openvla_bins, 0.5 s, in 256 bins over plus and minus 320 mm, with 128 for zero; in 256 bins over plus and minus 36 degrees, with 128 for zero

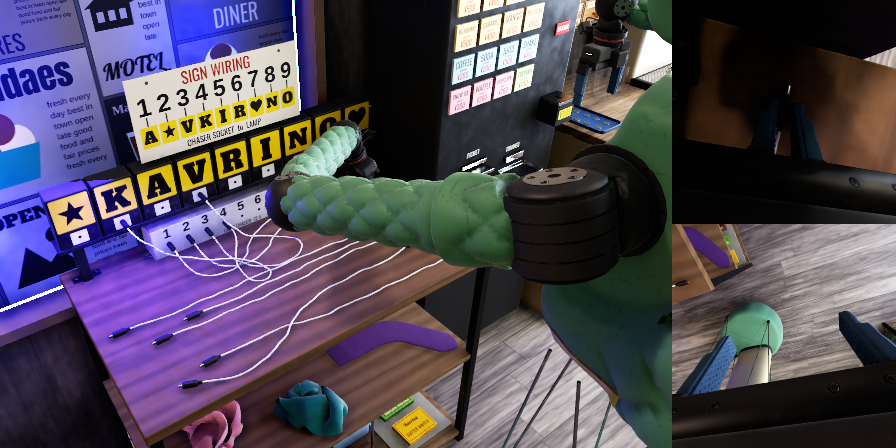R 608 -304 1400, 2 82 57, 85 -32 42, 110. L 101 -113 1758, 36 60 72, 59 45 -67, 14. Base. Camera 928, -2 -82 -57

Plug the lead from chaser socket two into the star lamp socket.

128 128 128 128 128 128 255 129 123 122 128 128 128 0 128 128 128
